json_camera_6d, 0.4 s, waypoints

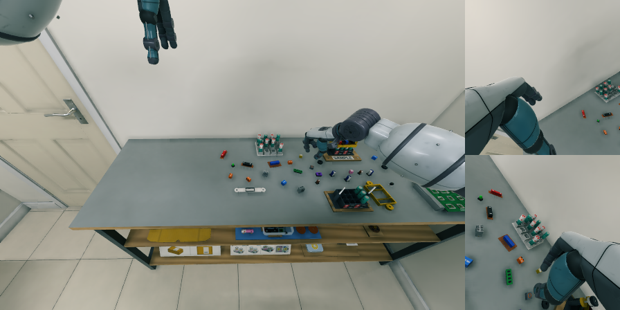R 368 -12 767, 14 66 73, -45 -62 65, 15, tips 21 33 153, 23 84 155, 9 54 92. L -168 -258 398, -1 72 70, 2 70 -72, 119, tips 21 14 152, 30 -130 154, 6 -130 154. Base. Camera 646, 0 -72 -70
{"right": {"position": [0.368, -0.012, 0.767], "rotation": [-0.883, 0.420, -0.208, -0.447, -0.619, 0.646], "gripper": 0.015, "thumb": [0.021, 0.033, 0.153], "index": [0.023, 0.084, 0.155], "middle": [0.009, 0.054, 0.092]}, "left": {"position": [-0.168, -0.258, 0.398], "rotation": [1.000, -0.008, 0.016, 0.017, 0.698, -0.716], "gripper": 0.119, "thumb": [0.021, 0.014, 0.152], "index": [0.030, -0.130, 0.154], "middle": [0.006, -0.130, 0.154]}, "base": [0.000, 0.000, 0.000]}

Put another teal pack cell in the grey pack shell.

{"right": {"position": [0.262, -0.092, 0.854], "rotation": [-0.726, 0.562, -0.396, -0.681, -0.512, 0.523], "gripper": 0.016, "thumb": [0.021, 0.033, 0.153], "index": [0.022, 0.083, 0.155], "middle": [0.009, 0.054, 0.092]}, "left": {"position": [-0.169, -0.258, 0.398], "rotation": [1.000, -0.009, 0.015, 0.017, 0.697, -0.717], "gripper": 0.119, "thumb": [0.021, 0.014, 0.152], "index": [0.030, -0.130, 0.154], "middle": [0.006, -0.130, 0.154]}, "base": [0.000, 0.000, 0.000]}
